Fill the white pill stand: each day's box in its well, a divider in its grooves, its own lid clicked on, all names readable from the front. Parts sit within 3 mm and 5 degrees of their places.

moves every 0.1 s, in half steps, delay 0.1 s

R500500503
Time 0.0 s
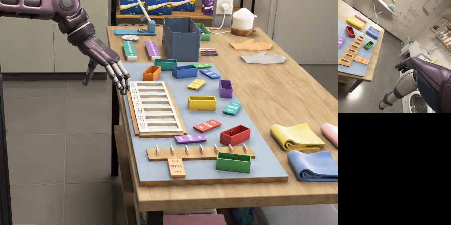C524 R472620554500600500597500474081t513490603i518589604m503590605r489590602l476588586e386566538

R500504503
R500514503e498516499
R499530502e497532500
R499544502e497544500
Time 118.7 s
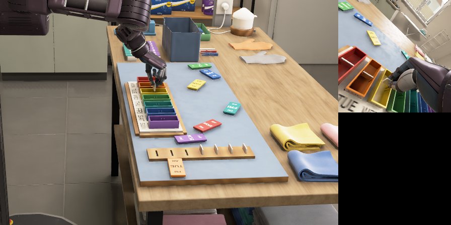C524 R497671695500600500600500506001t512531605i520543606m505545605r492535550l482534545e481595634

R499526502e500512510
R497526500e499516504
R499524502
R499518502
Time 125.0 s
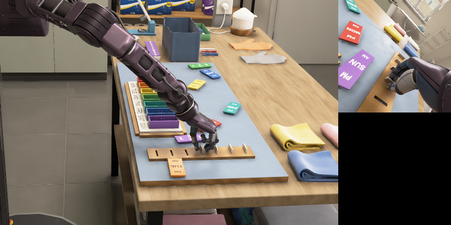C524 R534682603500600500599500517012t513527605i520552606m505552606r492534555l482533550e461594590

Rt500506500i500494500m500494500
Rt500506500i500494500m500494500
Rt500504499i499498499m500498499
Rt500507497i499498498m500498498r500500498l500500498
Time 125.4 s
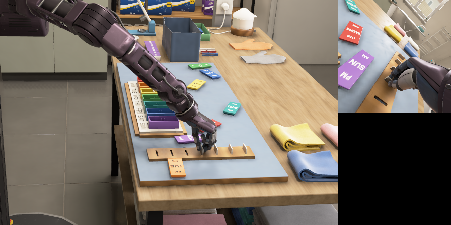C524 R534682603500600500599500517001t513532606i520546606m505545606r492534555l482533550e461594590

hold
Rt501507497r500500497
Rl501500498
hold
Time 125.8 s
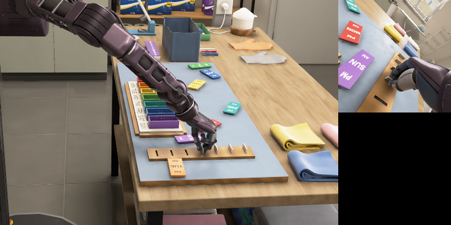C524 R534682603500600500599500517001t513533605i520546605m506546606r492534553l482533548e461594590

Rm499497498r500500498l500500498
R498492503
R498478503e488500486
R493462510e478494476
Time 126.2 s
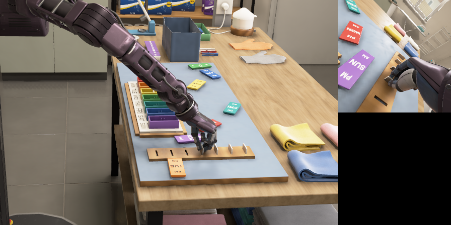C524 R534681603500600500599500517001t513533604i520546605m505546605r492534551l482533546e461594590

R485448524t501505498r500501499l500501499e470488470
R474446548500500500500
R465452574
R457466590
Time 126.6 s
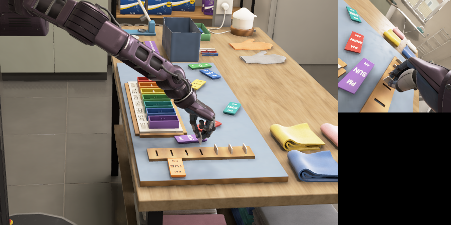C524 R532673608500600500599500517001t513533604i520546605m505546605r492534550l482534545e456592584

R454482598
R453496597
R454500598e508526509
R453500600
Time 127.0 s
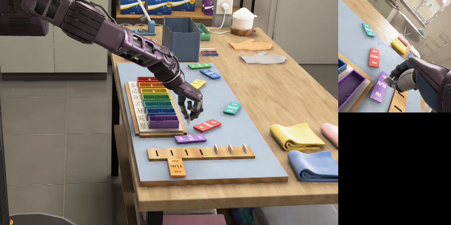C524 R523668627500600500599500517001t513533604i520546605m505546605r492534550l482534545e455592584

R452500601
R452498601
R453500600
R453500600e542512551
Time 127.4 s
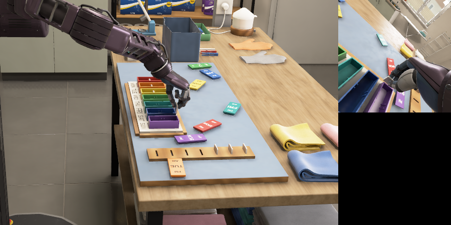C524 R514668647500600500599500517001t513533604i520546605m505546605r492534550l482534545e460597589

R453500600e544512561
R451502598e547504570
R453502597
R461502583
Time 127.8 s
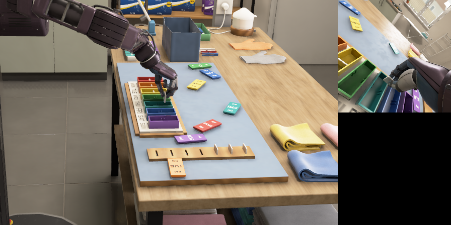C524 R504668667500600500599500517001t513533604i520546605m505546605r492534550l482534545e469599601

R469508562499498502500
R481508536
hold
R498500506
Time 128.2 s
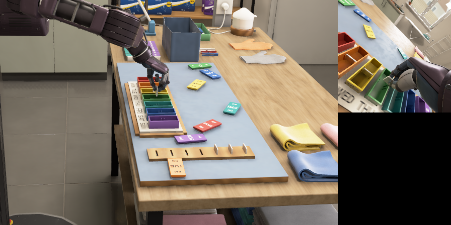C524 R498670680500600500598501518001t513533604i520546605m505546605r492534550l482534545e475602612

hold
Rt500505499i499497499m500498499
hold
hold
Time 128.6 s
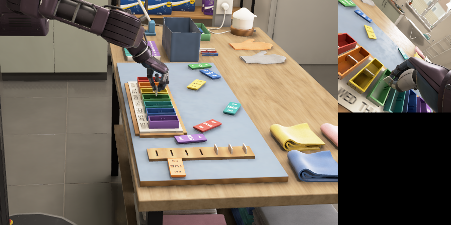C524 R498670681499600500598501518001t513533604i520546605m505546605r492534550l482534545e475602612

R498498499
hold
hold
R499500502
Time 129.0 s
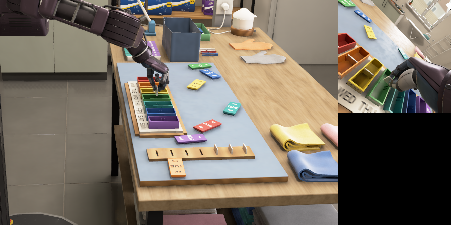C524 R499670680499600500598501518001t513533605i520546605m505546605r492534550l482534545e475602612

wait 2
R499504504
R500508507
R498510506
R498510503
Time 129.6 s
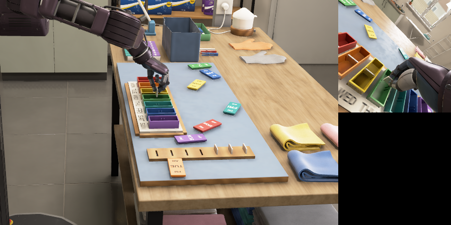C524 R499671681499600500598501518001t513533605i520546605m505546605r492534550l482534545e475603613

R499514502
R499516502e500506503
R499522502e501508506
R499524502
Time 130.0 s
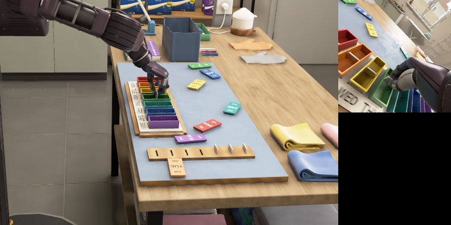C524 R499674681499600500598501518001t513533605i520546605m505546605r492534550l482534545e475605613

R499524502500498497500
R497522500
R497518500500500500500
R499514502
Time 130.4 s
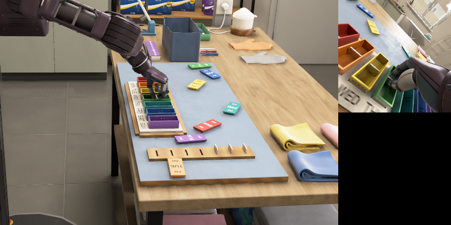C524 R499679681500600500598500519001t513533605i520546605m505546605r492534550l482534545e475607614

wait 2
Rt500504499m500499500
Rt500501500i500499500
Rt500499500i500501500m500501500
Rt500497500i500503500m500503500
Rt500497500i500504500m500504500
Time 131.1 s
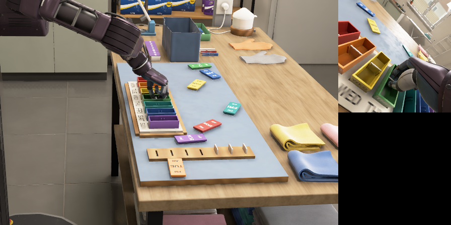C524 R499680681500600500598500518002t512532605i520546605m505546605r492534550l482534545e474608614

hold
Rt500498500r500500502l500500501
Rr500500503l500500502
R499496502l500500503
